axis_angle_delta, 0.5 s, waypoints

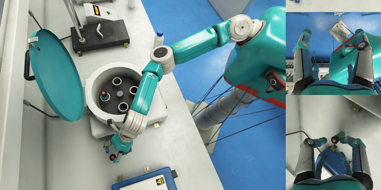R 659 -481 118, 51 -15 -85, -36 86 -37, 47, tips 0 -30 124, 30 0 123, 0 30 123, -30 0 123. L 289 -30 521, 0 0 -100, 0 -100 0, 126, tips 0 73 123, 73 0 123, 0 -73 123, -73 0 123. Camera 666 -378 791, -40 -18 -90, -49 87 4

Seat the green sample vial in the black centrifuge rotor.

right position: 2.0 -0.6 -4.9; rotation: -0.52 -0.84 0.11 0.1; gripper: 4.8; thumb: 0.0 0.0 0.0; index: 0.0 0.0 0.0; middle: 0.0 0.0 0.0; ring: 0.0 0.0 0.0
left position: 0.0 0.0 0.0
